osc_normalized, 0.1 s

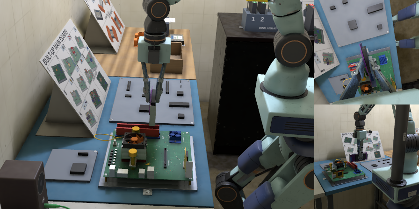R 444 82 142, 0 -1 -100, -100 -6 0, 16. Base. Camera 344 1208 727, 7 -88 -48, -100 -9 3

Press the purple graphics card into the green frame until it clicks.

[-0.055, 0.144, -0.005, 0.000, 0.000, 0.000, 1.00, 0.000, 0.000, 0.000]
